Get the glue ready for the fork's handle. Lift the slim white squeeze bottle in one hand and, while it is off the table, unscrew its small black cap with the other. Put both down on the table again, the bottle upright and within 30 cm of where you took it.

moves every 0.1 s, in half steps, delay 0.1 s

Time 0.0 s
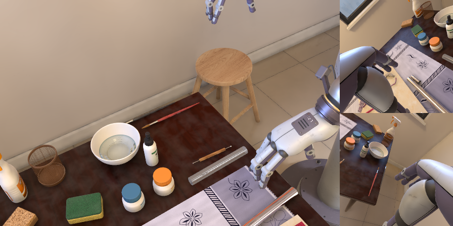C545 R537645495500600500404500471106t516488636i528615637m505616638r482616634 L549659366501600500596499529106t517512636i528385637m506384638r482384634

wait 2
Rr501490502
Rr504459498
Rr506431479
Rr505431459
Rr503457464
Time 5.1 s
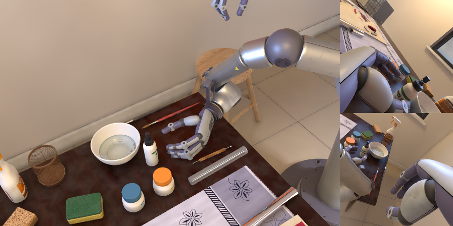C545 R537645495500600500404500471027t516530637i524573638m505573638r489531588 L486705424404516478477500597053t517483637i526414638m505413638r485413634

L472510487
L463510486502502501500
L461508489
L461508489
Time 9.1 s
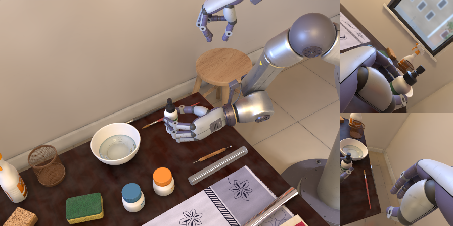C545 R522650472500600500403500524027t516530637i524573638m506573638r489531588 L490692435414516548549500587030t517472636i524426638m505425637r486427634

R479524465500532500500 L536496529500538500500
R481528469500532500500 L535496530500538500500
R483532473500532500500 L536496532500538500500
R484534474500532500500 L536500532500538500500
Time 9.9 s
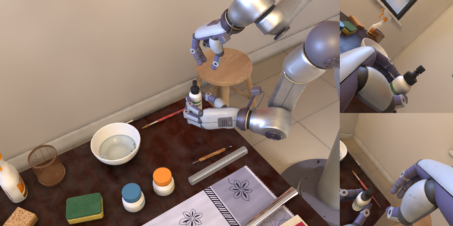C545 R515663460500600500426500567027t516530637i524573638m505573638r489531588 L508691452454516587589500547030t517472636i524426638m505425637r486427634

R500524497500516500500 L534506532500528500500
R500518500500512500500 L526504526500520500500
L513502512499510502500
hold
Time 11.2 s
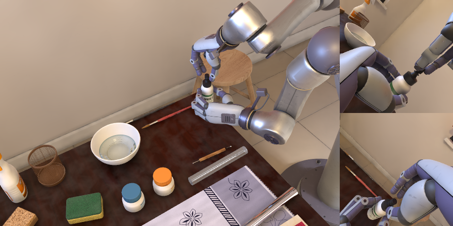C545 R514673460501600501435500576027t516530637i524573638m505573638r489531588 L516692459471516594596501529030t517472636i524426638m506425637r486427634

R500508500
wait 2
Rt500504500i500497500m500497500
Rt500506500i499495500m500495500
Ri499494500m500495500
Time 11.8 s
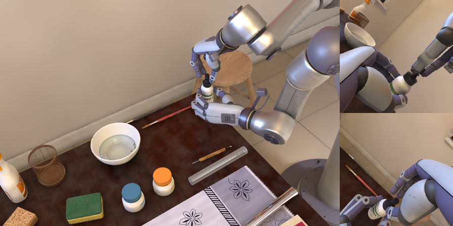C545 R514674461501600500435500576026t516530637i524573638m506573638r489531588 L516692459471516594596501529030t517472636i524427638m506425637r486426634

Rt500505500i499494500m500495500
Rt500504500i499494500m500495500
Rt500504500i499494500m500495500
Rt500505500i499494500m500495500
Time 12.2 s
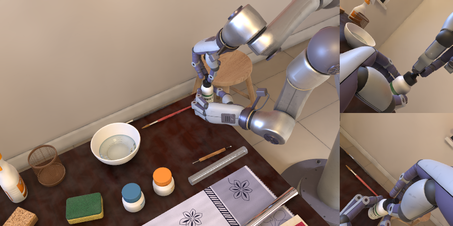C545 R514674460501600500435500576012t516537637i524565638m505566638r489531588 L516692459471516594596501529030t517472636i524427638m505425637r486426634

Rt500505500i499494500m500495500
Rt500501500m500499500
Rt501514495i499493497m500493496r500499498 Lm500508498r500507498
Rt503529487i499487493m500486492r500498495
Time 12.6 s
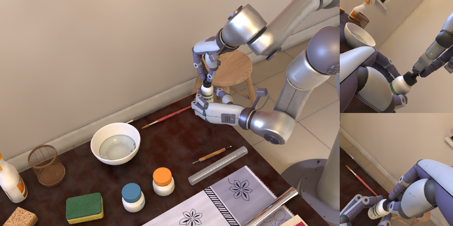C545 R514674461501600500435500576006t517539638i523560639m506563639r489531588 L516692459471516594596501529030t516472636i524427638m505425637r486426634

Rt504531486i499486493m500485492
Rt502526488i499489495r500499495
Rt498522490i499493497m500483491r500499495
R501500498500496500500t499521490i499485494m500488494r500499495
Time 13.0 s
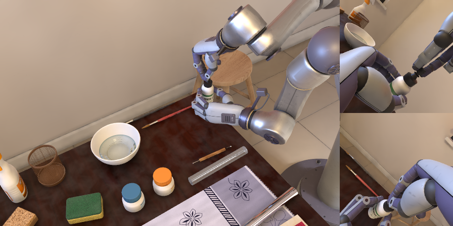C545 R514674461501600501435500576000t522548634i523558637m506559636r489529583 L516692459471516594596501529030t515473636i524428638m506425638r486425634

R501498498500476500500t500524488i499482492m500490494r500499495 Lt505467489i499516494
R501498498500454500500t501527485i498480491m500489493r500499495
R502498501500444500500t501528484i498479490r500499495 L499500502500500497500
R503498500498428499500t501528484i498478490m500489493r500500495
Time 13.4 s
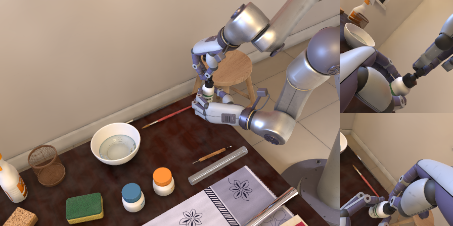C545 R514675460501600501422500563000t521551634i523560638m505553634r489528577 L516692459471515595596501529030t514474636i524428637m506425638r486425634

R504498501498410499500r500500496 Lt506467489i499516495
R504498501498406499500r500500497
R504498501497408498500t501528484i498476489r500500498
R503498502497430500500 Lt507466489r500508497
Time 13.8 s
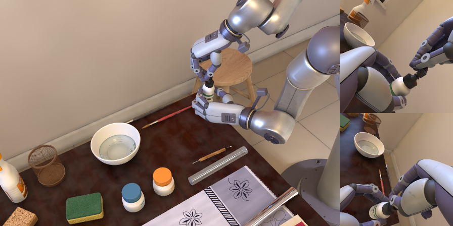C545 R514675460501600502400501506000t521552633i523561638m506550633r489528571 L516692459472516595596501529030t514474637i524429637m506426638r486425634

R500498503499468502500m500493496
R500498503498492499500
Lt508465488i499515495r500506498
Rt502526485i498474489
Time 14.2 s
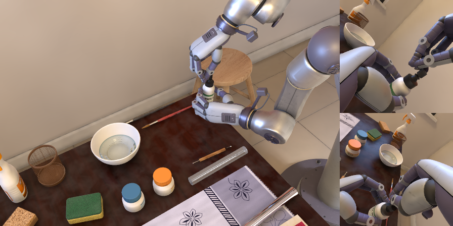C545 R514674460500600501403501475000t520554633i523562639m505547631r489528570 L516692459471516594596501529030t514475637i524429637m506426638r486426633

hold
R500496500
R494490498t502527484m500494496
R491482499496500499500i498474488
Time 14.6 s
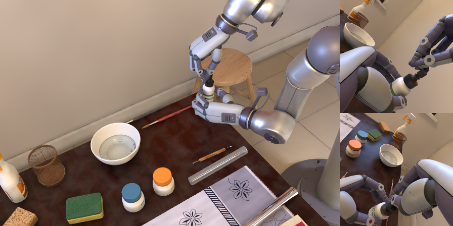C545 R514674460501600500403501474000t520554633i523561639m505547631r489528570 L516692459471516594596501529030t514474637i524429637m505426638r486426633

R493476500487502498500t502527485
R498472503477504498500t502525486i498476489m500497498
R502474507471504496500t501520490i498479491m500501501 Lt504467489i499519494r500504499
R502482507476504495500t502523488i498477490m500499500
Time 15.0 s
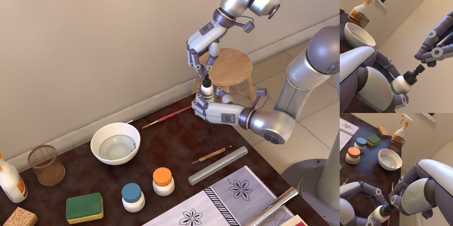C545 R513669460502600491403499476000t519553634i523561639m505544630r489528570 L516692459471516594596500529030t519473637i524426638m505426638r486428633

Rt503528484i498474489m500496498
Rt503529483i498474488m500495497
Lt501468489
Rt502525487i498480492
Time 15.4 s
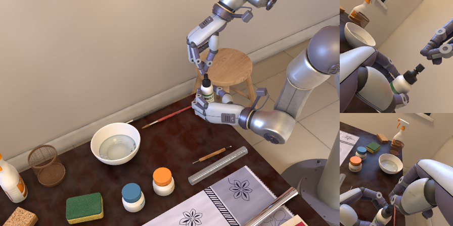C545 R513667460503598480403499478000t519553634i523561639m506544630r489528570 L516692459471516594596500529030t520472637i524426638m505426638r486428633

Rt500514493i499490496m500496497
Rt499489503i502516503m500493487r500500504
Rt496453505i504543500m500493481r500501510
Rt495439502i505548498m500494473r500502515
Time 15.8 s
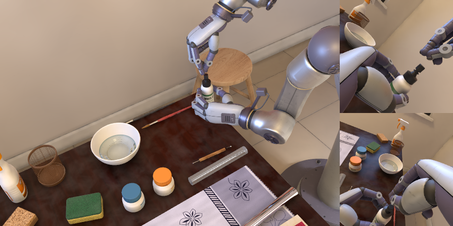C545 R513667460503598480403499478000t519553634i523564640m506542628r489528571 L516692459471516594596500529030t519472637i524426638m505426638r486428633

Rt497451500i504536495m500498482r500503514
Rt501473497i502518496m500500491 Lt500468489m500508497
Rt502489498m500500495
Rt501492498i500503499
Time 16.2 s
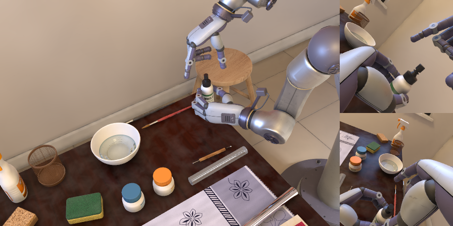C545 R513667460503598480403499478063t515495637i528612638m505536602r489530587 L516692459471516594596500529030t519472637i524426638m506426638r486428633

Rm500500497
hold
Rt500499500i500499500
Rt500501500
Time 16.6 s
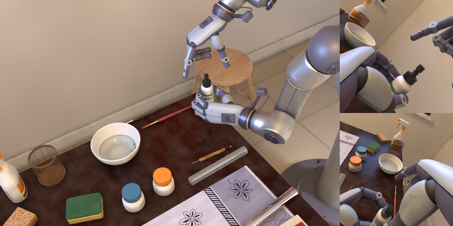C545 R513667460503598480403499478072t516487635i528614637m505536599r489531588 L516692459471516594596500529030t518472637i524426638m506426638r486427633

hold
hold
Lt500468489
hold
hold
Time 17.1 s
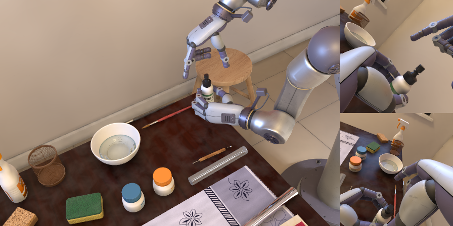C545 R513667460503598480403499478070t516488635i528614637m506536599r489531588 L516692459471516594596500529030t518472637i524426638m505426638r486427633

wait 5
Lt499469489
hold
hold
hold
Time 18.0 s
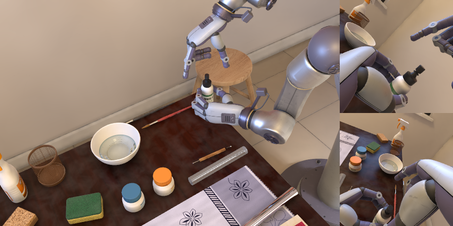C545 R513667460503598480403499478070t516488635i528614637m506536599r489531588 L516692459471516594596500529030t517472636i524426638m505425638r486427633

hold
hold
hold
hold
hold
hold
hold
hold
hold
hold
hold
hold
hold
hold
hold
hold
hold
hold
hold
hold
hold
hold
hold
Lt501469489m500510496
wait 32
R500500503494502501500t500506501i499494501
R501500506488504499500t500512503i499489503m500500499r500500499
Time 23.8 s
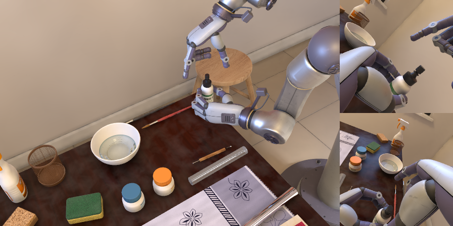C545 R513667460503598480403499478070t516488635i528614637m505536599r489531588 L516692459471516594596500529030t517472636i524426638m506425638r486426633

R499502509481506499500t500507501i499495501m500501500r500501500
R499506512474506498500t500506500i500495500r500500501
R501506513470508498500i500499499r500500501
R501508513468508496500t500504500i500496500
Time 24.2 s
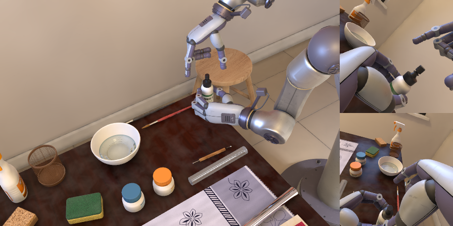C545 R513667461503594467402497482057t517498637i527606639m506537599r489531588 L516692459471516594596500529030t517472636i524426638m506425638r486426633

R502510511470508498500t500505500i500496500m500499500
R502510511470508498500t500506500i499494500
R502512511470508498500t500505500i500497500
R501512508471510496500t500505500i500496500 Lt502469490i499520493r500504499
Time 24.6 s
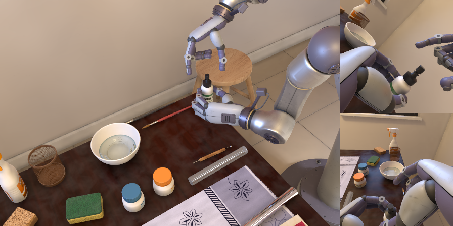C545 R514669463502584446401495489049t517503637i527601639m506536599r489531589 L516692459471516594596500529030t517472636i524426638m506425638r486426633

R504512505471508496500t500505500i500497500
R504512505468508496500t500505500i500495500
R503512502468508496500t500505500i499491500
R503514500468508496500t500504500i499490500
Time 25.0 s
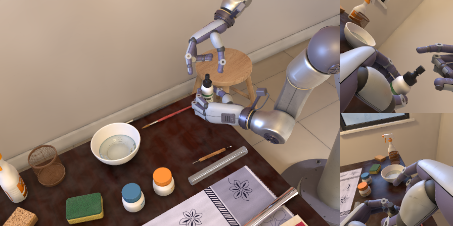C545 R514671464499570428400496497041t517509637i527596639m506536599r489531589 L516692459471516594596500529030t517473637i524427638m506426638r486426633

R503514500468506496500t500504500i499491500
R503512500467506498500t500505500
R503512500467508498500i500495499
R501514498467510498500t500504500i500494499
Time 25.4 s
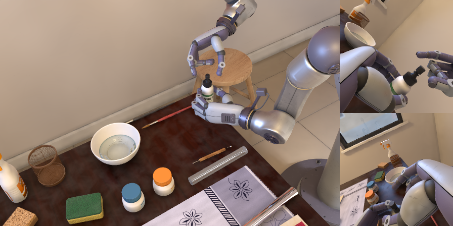C545 R514673464495551414400498504031t517514637i526586639m505536599r489531589 L516692459471516594596500529030t517473637i524427638m505426638r486426633

R502512497470508498500t500508500i500494500
R502510497474506498500t500505500
R502508497481506499500t500504500i500496500
R501506498486504499500t500503500i500497500
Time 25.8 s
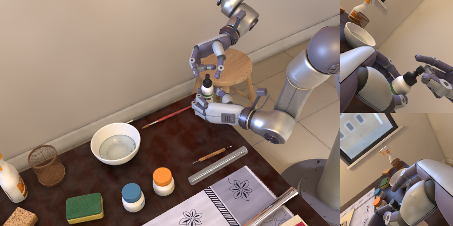C545 R515675463490531406401501511020t517521637i525579638m506536599r489531589 L516692459471516594596500529030t517473637i524427638m506426638r486426633

R501504498t500504500
Rt500504500
Rt500507499i499492498m500500498r500499498
Rt500501500i500499500m500501500r500500499
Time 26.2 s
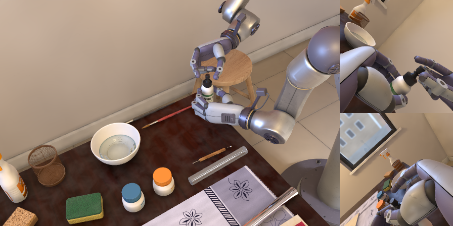C545 R515676462488525404401502512015t517524637i525576638m505536599r489531589 L516692459471516594596500529030t517473637i524427638m505426638r486426633

Ri500499500
R502502501t500501500i500501500m500500501
R506506505t501512498i499489497m500499497r500499498
R506506505t500503500i500497500m500499500r500500501
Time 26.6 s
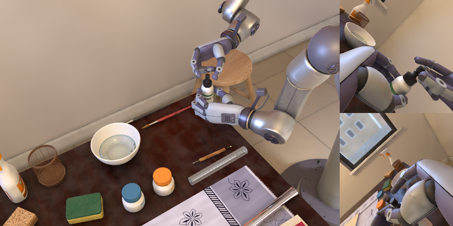C545 R515676462489525404401502512012t517526637i524574638m506537599r489531588 L516692459471516594596500529030t517473637i524427638m505426638r486426633

Rt500503500i500499501r500500501
Rt499500501i500501502m500500502
Ri500498501
Rt500503500i500496500
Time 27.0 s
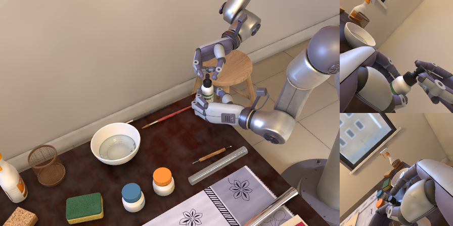C545 R516677463489525404401502512004t517532636i524570638m506536598r489531588 L516692459471516594596500529030t517473637i524427638m506426638r486426633

Rt500504500i500495500
Rt500504500i500495500
Rt500504500i500495500
Rt500504500i500499500
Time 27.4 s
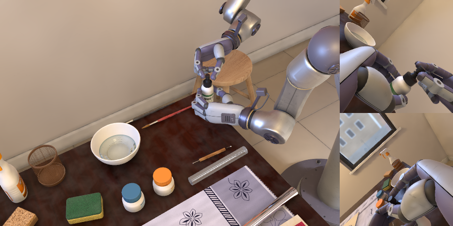C545 R516677463489525404401502512000t517536637i524565638m505536599r489531588 L516692459471516594596500529030t517473637i524427638m506426638r486426633

Rt500504500
Rt500510497i499488496m500500498r500500499
Rt503529488i498468484m500498495r500499496
Rt506545474i496454468r500498495
Rt507548470i496453464m500498495r500499495
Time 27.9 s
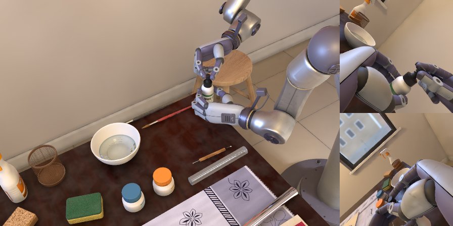C545 R516677463489525404401502512000t517538637i523561638m505536598r489530587 L516692459471516594596500529030t516473637i524427638m505426638r486426633

Rt507549470i496453464m500498495r500499495
Rt507547471m500498495r500499495
Ri496452463m500498495r500499495
Rm500498495r500499495
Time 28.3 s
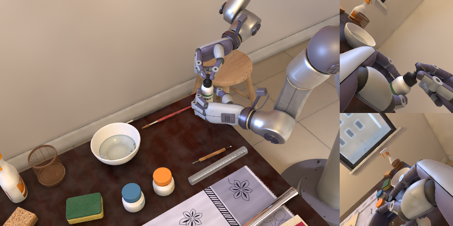C545 R516677463489525404401502512000t517540636i523561638m505536594r489529581 L515692459471516594596500529030t516473637i524427638m505426638r486426633

Rm500498495r500499495 Lt504468489i499518494m500510496r500504499
Ri496451463m500498495r500499495
Rm500498495r500500495
R496500499499488502500
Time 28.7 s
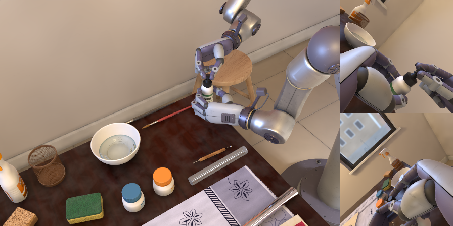C545 R516677463488525404401502513000t517541636i523562638m505535591r489527574 L515692459471516594596500529030t517473637i524427638m506426638r486426633

R493500500499474502500t507545472i496451462m500499495r500501497
R492500501499466502500
R490500503500464500500
R489500502500462500500t507544473m500499495
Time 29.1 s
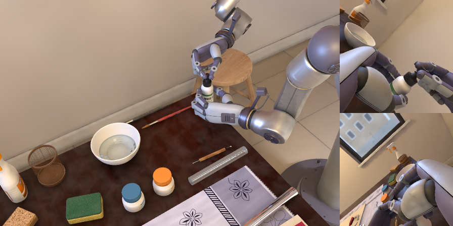C545 R515676463504524403400502497000t517542635i523561638m505534588r489528571 L515692459471516594596500529030t517473637i524427638m505426637r486427633

R492502501500460500500i497461469m500499495
R493504500501462498500m500499495
R493504500501464498500
R496506499501476498500
